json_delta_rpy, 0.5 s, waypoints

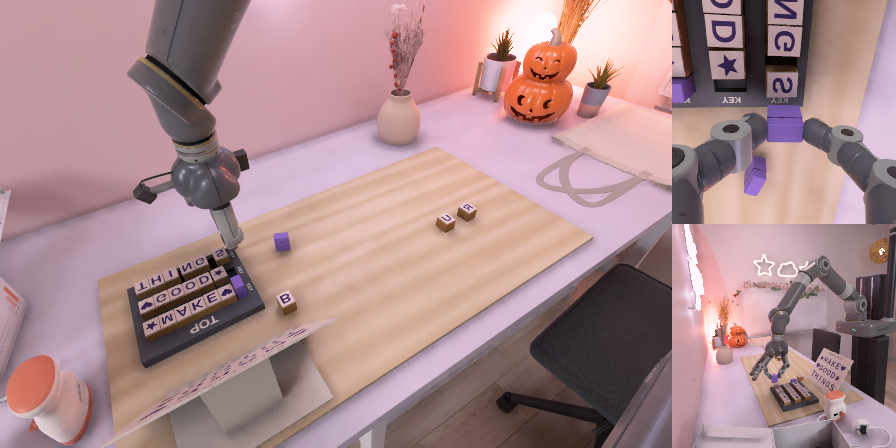R 711 97 89, 13 -2 -99, 98 -12 13, 24, tips 0 -24 176, 30 108 169, 0 23 178, -30 108 170. Base. Camera 208 214 510, 61 -44 -66, -62 -78 -5

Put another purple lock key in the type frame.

{"arm": {"position": {"x": -0.6, "y": 0.2, "z": -10.1}, "rotation": {"roll": 0.5, "pitch": -0.5, "yaw": 0.0}, "grip": 0.06, "thumb": {"thumb_x": 0.0, "thumb_y": 4.4, "thumb_z": -1.8}, "index": {"index_x": 0.0, "index_y": 0.4, "index_z": 0.1}, "middle": {"middle_x": 0.0, "middle_y": -6.8, "middle_z": -1.8}, "ring": {"ring_x": 0.0, "ring_y": -0.1, "ring_z": 0.1}}, "base": {"forward": 0.1, "left": 0.0, "turn_left": 0.0}}
